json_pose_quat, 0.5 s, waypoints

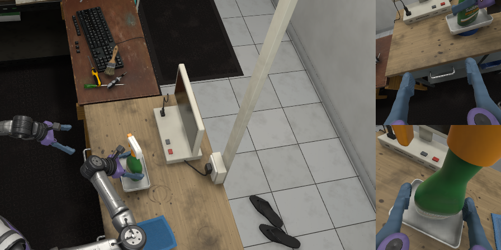R 617 -264 97, 72 -42 -55, -51 -86 0, 100. L 554 6 127, 55 -55 -63, -71 -71 0, 100. Camera -200 -753 1794, 54 20 -82, 51 -85 12
{"right": {"position": [0.617, -0.264, 0.097], "rotation": [0.125, 0.851, -0.230, 0.455], "gripper": 0.100}, "left": {"position": [0.554, 0.006, 0.127], "rotation": [0.165, 0.835, -0.345, 0.395], "gripper": 0.100}}

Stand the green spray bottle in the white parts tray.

{"right": {"position": [0.571, -0.237, 0.133]}}
